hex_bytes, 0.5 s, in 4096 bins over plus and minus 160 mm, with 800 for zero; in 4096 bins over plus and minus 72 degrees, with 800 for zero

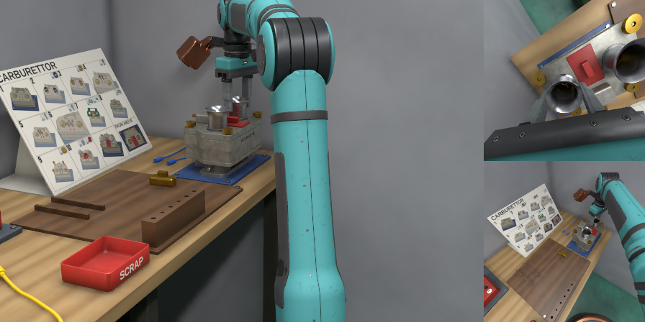R -12 396 1740, 0 100 0, -66 0 -75, 56. Camera 539, 0 30 95, 100 0 0

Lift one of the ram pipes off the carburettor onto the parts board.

7C18BE5BE7FF80082C940
